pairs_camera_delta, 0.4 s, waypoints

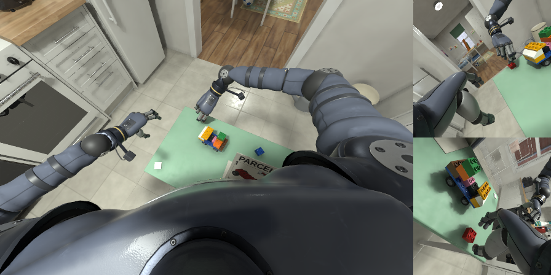R -17 -119 699, -33 20 92, -47 82 -34, 46, tips 15 16 124, 24 77 126, 7 78 125, -10 40 66, -22 39 60. L -239 -49 609, 20 5 98, -49 87 6, 78, tips 15 0 124, 24 -93 125, 6 -93 125, -10 -40 66, -21 -39 60. Base. Head -13 67. Camera 654, 0 -38 -92

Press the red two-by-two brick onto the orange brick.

R: position x=-1 y=+2 z=+3 rotation rx=+0.3 ry=-0.1 rz=+0.0 grip=+1 thumb thumb_x=+0 thumb_y=+0 thumb_z=+0 index index_x=+0 index_y=+0 index_z=+0 middle middle_x=+0 middle_y=+0 middle_z=+0 ring ring_x=+0 ring_y=+0 ring_z=-1 little little_x=+0 little_y=+0 little_z=+0 | L: position x=+0 y=+0 z=+0 rotation rx=-0.5 ry=+0.3 rz=+0.0 grip=+1 thumb thumb_x=+0 thumb_y=+0 thumb_z=+0 index index_x=+0 index_y=+0 index_z=+0 middle middle_x=+0 middle_y=+0 middle_z=+0 ring ring_x=+0 ring_y=+0 ring_z=+0 little little_x=+1 little_y=+0 little_z=+0 | base forward=+0 left=+0 turn_left=+0.1
